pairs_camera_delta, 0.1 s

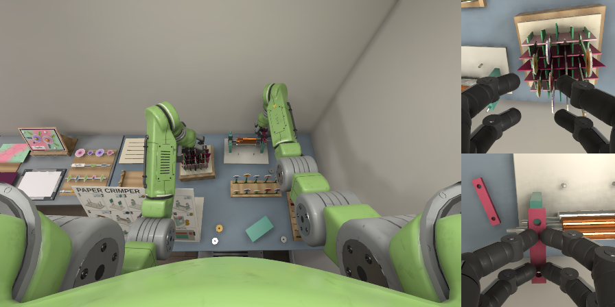R 161 -97 907, 1 45 89, -100 -1 1, 1, tips 18 -7 145, 18 10 145, -18 10 146, -18 -10 145. L -149 -23 751, 14 28 95, -99 2 14, 32, tips 18 23 146, 18 -24 147, -18 -24 147, -18 24 146. Base. Head 0 62. Camera 895, 0 -47 -88

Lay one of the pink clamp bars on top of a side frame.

R: position x=+1 y=+3 z=+1 rotation rx=-0.6 ry=+0.0 rz=+0.0 grip=-1 thumb thumb_x=+0 thumb_y=+9 thumb_z=-4 index index_x=+0 index_y=-14 index_z=-7 middle middle_x=+0 middle_y=-16 middle_z=-8 ring ring_x=+0 ring_y=+16 ring_z=-8 | L: position x=+0 y=+0 z=+0 grip=+1 thumb thumb_x=+0 thumb_y=+0 thumb_z=+0 index index_x=+0 index_y=+0 index_z=+0 middle middle_x=+0 middle_y=-1 middle_z=+0 ring ring_x=+0 ring_y=+0 ring_z=+0 | base forward=+0 left=+0 turn_left=+0.0
